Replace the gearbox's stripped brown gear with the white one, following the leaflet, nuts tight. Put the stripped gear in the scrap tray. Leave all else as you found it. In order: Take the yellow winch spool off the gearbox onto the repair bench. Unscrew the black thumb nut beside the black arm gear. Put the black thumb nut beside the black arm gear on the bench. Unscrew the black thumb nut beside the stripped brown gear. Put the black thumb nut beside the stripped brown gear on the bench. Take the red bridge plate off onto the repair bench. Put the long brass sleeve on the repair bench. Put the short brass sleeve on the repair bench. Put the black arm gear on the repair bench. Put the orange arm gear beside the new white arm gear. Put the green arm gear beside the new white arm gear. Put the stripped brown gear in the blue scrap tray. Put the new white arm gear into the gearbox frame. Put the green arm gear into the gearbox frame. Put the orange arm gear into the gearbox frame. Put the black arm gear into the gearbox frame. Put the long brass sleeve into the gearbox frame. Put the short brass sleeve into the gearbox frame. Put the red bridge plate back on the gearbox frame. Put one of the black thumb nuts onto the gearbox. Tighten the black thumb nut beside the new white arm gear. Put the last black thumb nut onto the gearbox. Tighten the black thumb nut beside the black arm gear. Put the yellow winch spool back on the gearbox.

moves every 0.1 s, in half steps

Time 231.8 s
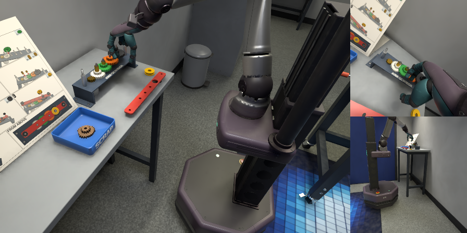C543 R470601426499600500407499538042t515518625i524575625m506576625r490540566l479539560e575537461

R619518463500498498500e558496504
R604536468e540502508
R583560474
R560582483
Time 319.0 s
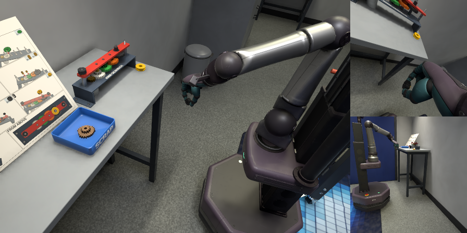C543 R528634416500600500440500580009t514531624i515564625m507545563r490543556l478542551e631562421

R501448496e491444488
R501450496e490444490
R504448497e492444489
R504450497e491444488
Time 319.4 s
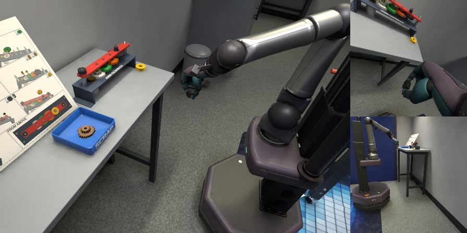C543 R528625416500600500440500580009t514531624i515564625m507545563r490543556l478542551e631554421

R504450497e491444488
R502450498e489444488
R502448498e489444488
R502448498e491444488
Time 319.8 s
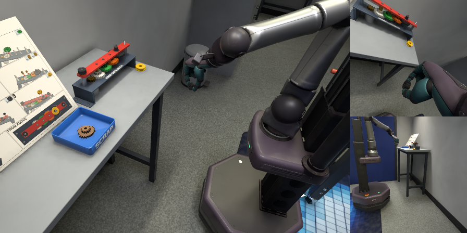C543 R528616416500600500440500580009t514531624i515564625m507545563r490543556l478542551e631545420

R503448495e491444488
R503450495e491444488
R504450497t502511497e489444488
R502452498e489444488
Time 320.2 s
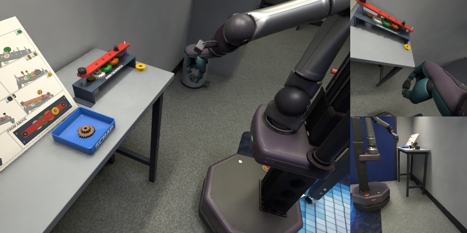C543 R528607416500600500440500580009t515531624i515564625m507545563r490543556l478542551e631536420

R502456498e489444486
R502464498e487448484
R504476497e489462486
Re489478486
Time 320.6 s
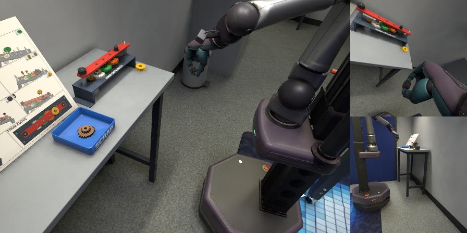C543 R528602416500600500440500580009t515531624i515564625m507545563r490543556l478542551e631528420

R503496495
hold
hold
hold
B501500500
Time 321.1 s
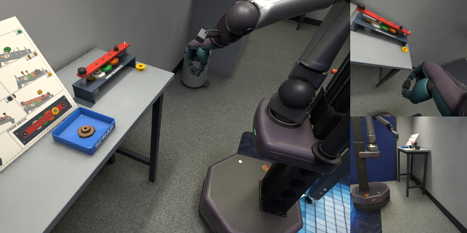C543 R528601416500600500440500580009t515531624i515564625m507545563r490543556l478542551e631527420

B508500500
B522500500
B537500500
R505498503 B550500499
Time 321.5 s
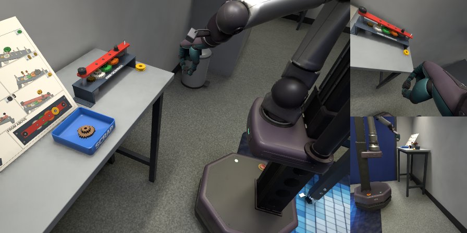C543 R519602417500600500440500580009t515531624i515564625m507545563r490543556l478542551e623527422

B555499498
B553499498
B545500499
B533500500
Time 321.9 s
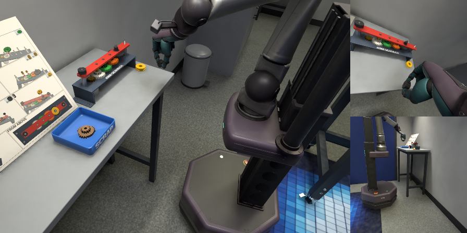C543 R497601424500600500440500580009t515531624i515564625m507545563r490543556l478542551e602527429

B516500500
hold
hold
Rt500511497
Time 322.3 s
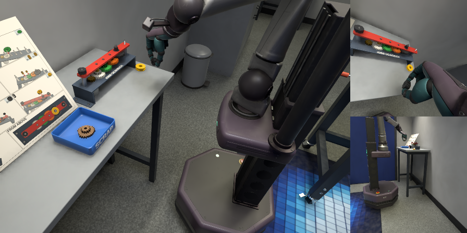C543 R494601424500600500440500580009t515531624i515564625m507545563r490543556l478542551e599527431

hold
hold
hold
hold
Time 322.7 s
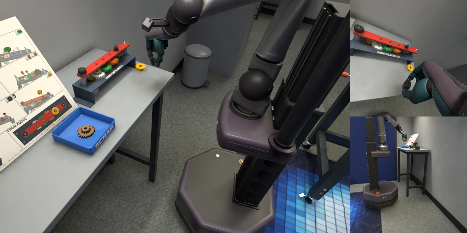C543 R494601425500600500440500580009t514531624i515564625m507545563r490543556l478542551e598527430

R492512510500484500500
R480524521500470500500
R469534527500458500500
R467538527500454500500
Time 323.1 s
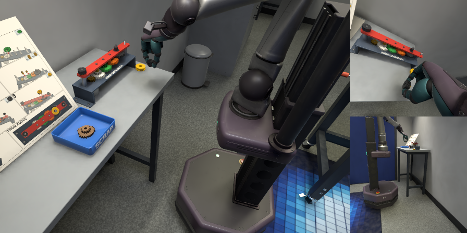C543 R490605428501600500428500569009t514531624i515564625m507545563r490543556l478542551e598527430

R468540525498452500500
R472540524498452502500
R476542523498454502500
R482548520498458502500
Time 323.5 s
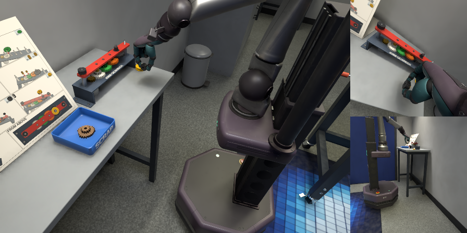C543 R484612432501600500412501547009t514531624i515564625m507545563r490543556l478542551e596527427

R485566515498470502500
R490582510
R497580507
R502568502
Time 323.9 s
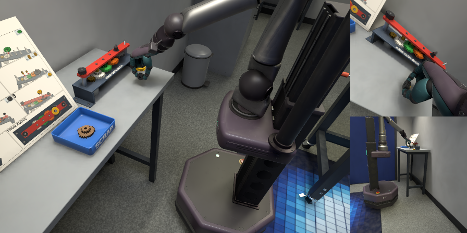C543 R481624434500600499407501538009t514531624i515564625m507545563r490543556l478542551e588526419

R508550498
R509536496
R509520496
hold
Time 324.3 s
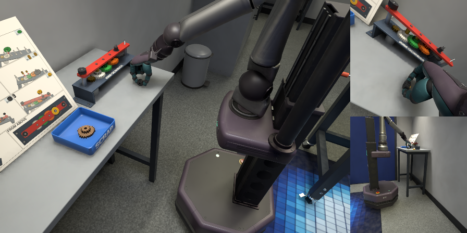C543 R481630434500600499408501538009t514531624i515564625m507545563r490543556l478542551e583526415

hold
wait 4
R511498496
hold
hold
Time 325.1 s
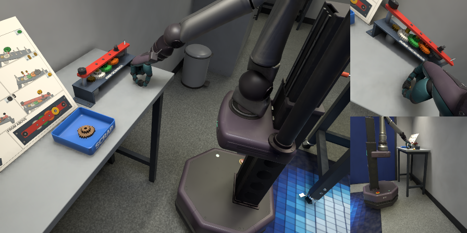C543 R482631434500600499408501538009t514531624i515564625m507545563r490543556l478542551e583526415

hold
Rt501509498i501492498
R507496494t500503499i500497499
Rt500499500i500501500
Rt500497500i500503500
Rt500495500i500505500
Rt500489500i500509500m500498503r500500503l501498503
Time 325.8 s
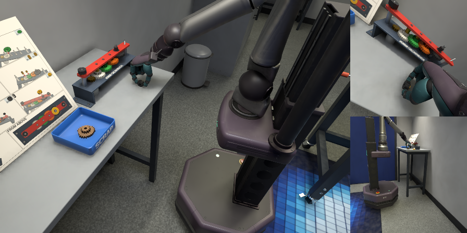C543 R482631434500600499408501538013t514528624i515568626m507545563r490543556l478542551e583526415

Rt501492500i500506500m500498507r500499504l501497505
Ri500503500m500499509r500498507l501498506
Rr500499504
Rm500501504r500500504l500500504
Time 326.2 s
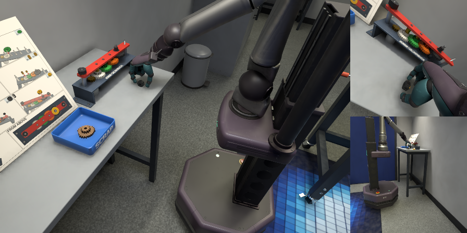C543 R482631434500600499408501538023t515520624i515574626m507543572r490541562l479540557e583526415

Rm500500502r500500502l500500502
R509496496r500500502l500500502
R509496496504500499500r500500502
R509498494515500495500m499500501
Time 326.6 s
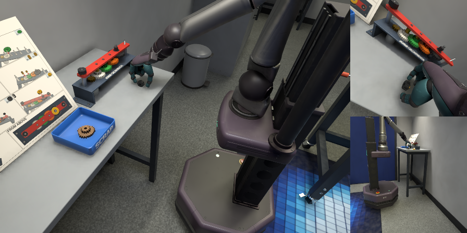C543 R482631434501600500407501538023t515520624i515574626m507543573r490541565l478539559e583526415

R506500491528500488500r500499501e457510440
R504500489540502486500
R502500489546502484500
R500498490546500484500
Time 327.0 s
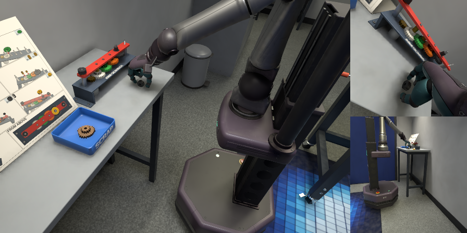C543 R482631434509597521408500539023t515520624i515574626m506543574r490540566l478540559e579527406

R500500492545500482500
R499502494545500482500
R501502494545500482500
R501504494545500482500
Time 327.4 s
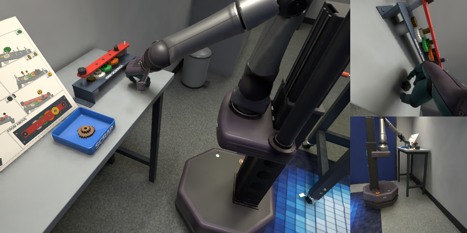C543 R481631433519587545408500538023t515520624i515574626m506543574r490540566l478540559e574532391

R501504494545500482500
R501504494545500482500
R501506494541500483500
R501504496531500490500
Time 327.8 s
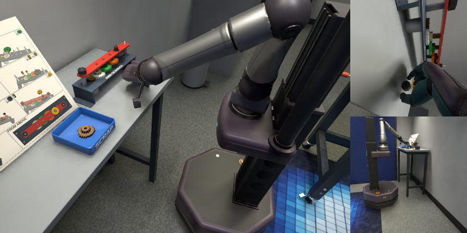C543 R481631433527571565408500538023t515520624i515574626m506543574r490540566l478540559e568539377

R502502498517500494500
hold
hold
R504500501
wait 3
R507500503
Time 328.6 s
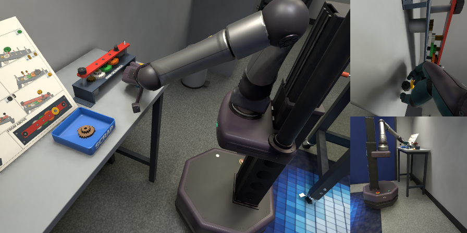C543 R481631433528567568408499538023t515520624i515574626m506543574r490540566l478540559e567542373

hold
hold
hold
R502498500
R502500498
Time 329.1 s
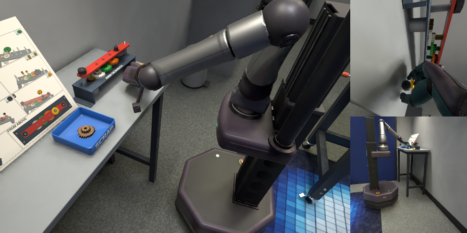C543 R481631433528567568408499538023t515520624i515574626m506543574r490540566l478540559e567542373

R502500498
hold
hold
hold
Rt500505500i500494500
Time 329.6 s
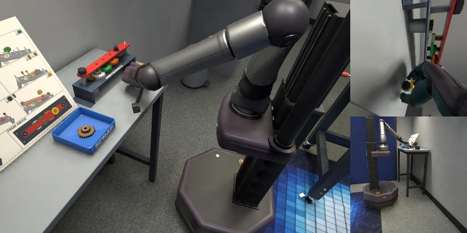C543 R481631433528567568408499538023t515520624i515574626m506543574r490540566l478540559e567542373

hold
Rt500505500i500494500
Rt500505500i500494500
Rt500504500i500494500
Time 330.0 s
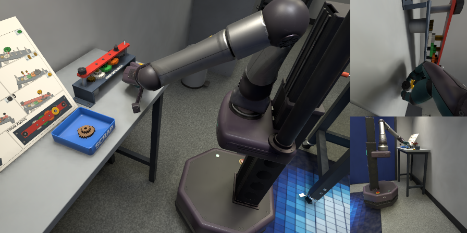C543 R481631433528567568408499538013t515526624i515566626m506543574r490540566l478540559e567542373

Rt500504500i500494500
Rt500505500i501493500
Rt500502499i500496499
Rt500506498i501493497m500500499r500500499l501500499
